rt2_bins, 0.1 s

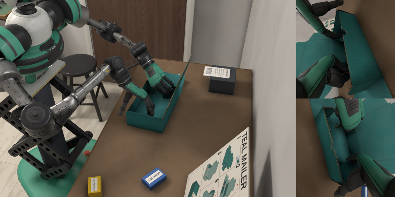R 505 -67 56, 0 -40 -91, 86 47 -20, 96, tips 15 -12 123, 21 105 124, 4 106 125, -15 107 122, -28 104 102. L 576 122 40, 60 24 -77, -40 92 -2, 0, tips 11 -39 123, 22 -50 125, 4 -52 124, -13 -53 121, -27 -49 109. Base. Camera 870 -900 861, -27 73 -63, 94 33 -2

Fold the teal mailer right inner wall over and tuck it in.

0 129 126 128 134 130 140 14 128 128 128 128 128 128 128 127 128 128 128 128 128 128 128 128 128 128 128 128 128 254 128 128 128 128 128 128 128 128 128 128 128 128 128 128 128 128 128 128
